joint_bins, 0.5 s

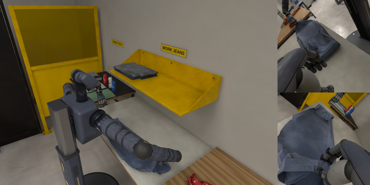R joints 24 96 -61 90 156 -66 -119, 326 -454 835, 4 24 -97, 16 96 25, 3, tips 17 40 123, 23 59 126, 4 58 125, -13 53 122, -28 54 109. L joints 63 74 -75 82 -52 90 73, 415 399 873, -5 -13 -99, 34 93 -14, 44, tips 15 -18 124, 21 -76 125, 4 -76 125, -13 -77 121, -28 -79 109. Torso joints 661. Base. Camera -398 -1003 1832, 62 64 -45, 72 -70 1

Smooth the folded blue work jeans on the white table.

123 110 122 95 132 114 108 0 128 128 128 128 128 128 128 128 128 129 128 128 128 128 128 128 128 128 128 128 128 128 117 128 128 128 128 128 128 128 128 128 128 128 128 128 128 128 128 128 128 128
